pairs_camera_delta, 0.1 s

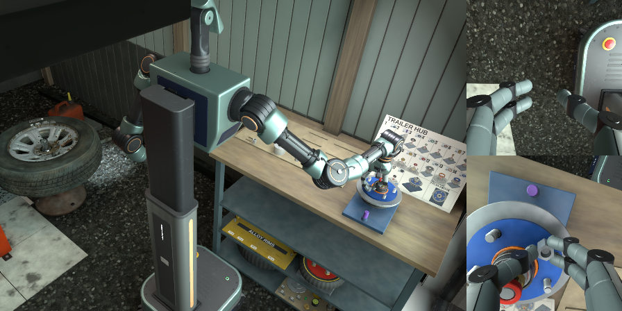R 567 126 1583, -10 77 63, -94 -29 19, 10, tips 0 -14 144, 12 12 146, -12 13 146. L -390 219 2008, -16 74 66, 72 55 -43, 30, tips 0 24 145, 12 -23 147, -12 -23 147. Base. Camera 2028, 6 -78 -62

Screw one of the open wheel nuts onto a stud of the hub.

R: position x=+1 y=+1 z=-1 rotation rx=-1.0 ry=+17.1 rz=+15.9 grip=-10 thumb thumb_x=+0 thumb_y=+10 thumb_z=-4 index index_x=+0 index_y=-6 index_z=-2 middle middle_x=+0 middle_y=-8 middle_z=-3 | L: position x=+0 y=+0 z=+0 grip=+1 thumb thumb_x=+0 thumb_y=+0 thumb_z=+0 index index_x=+0 index_y=+0 index_z=+0 middle middle_x=+0 middle_y=+0 middle_z=+0 | base forward=+0 left=+0 turn_left=+0.0
